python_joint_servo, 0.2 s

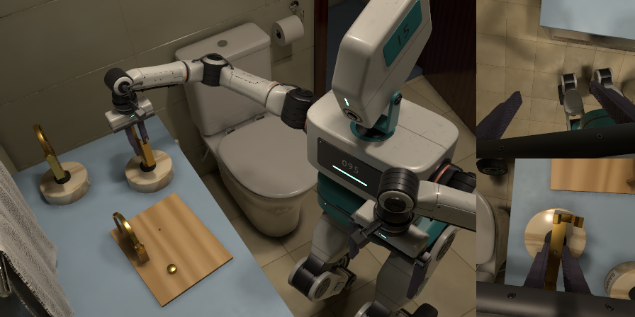R joints 112 86 -93 79 -92 110 96, 365 -608 884, 0 0 -100, 97 -24 0, 23. L joints 147 49 -108 117 -46 98 -115, 312 204 1004, 0 0 -100, 0 -100 0, 128. Torso joints 205. Base. Camera 838 450 1928, -43 -55 -72, -71 70 -11
right.servo_j([1.962, 1.505, -1.620, 1.375, -1.614, 1.913, 1.672])
right.gripper.move(0.023)
left.servo_j([2.562, 0.864, -1.885, 2.042, -0.811, 1.712, -2.010])
left.gripper.move(0.128)
torso.move(0.205)
base.move(0.000, 0.000, 0.000)

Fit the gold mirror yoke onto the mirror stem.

right.servo_j([1.961, 1.506, -1.619, 1.376, -1.614, 1.912, 1.672])
right.gripper.move(0.037)
